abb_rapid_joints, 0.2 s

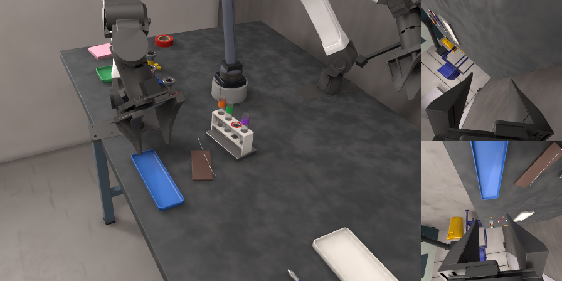R joints -8 -37 138 43 76 -18, 287 -301 111, 61 17 -77, -26 96 0, 59. L joints -39 -39 145 34 46 -2, 287 333 117, 79 -25 -56, -9 85 -52, 75. Camera 903 -455 614, -72 33 -61, 37 93 5
T_ROB_R: MoveAbsJ [-7.7,-37.0,137.6,42.5,75.7,-18.1], vmax, fine, tool0;
T_ROB_R: g_MoveTo 58.6;
T_ROB_L: MoveAbsJ [-39.0,-38.8,145.4,34.4,46.2,-2.0], vmax, fine, tool0;
T_ROB_L: g_MoveTo 75.0;

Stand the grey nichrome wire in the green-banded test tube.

T_ROB_R: MoveAbsJ [-0.5,-38.1,135.4,46.5,79.9,-7.6], vmax, fine, tool0;
T_ROB_R: g_MoveTo 51.6;
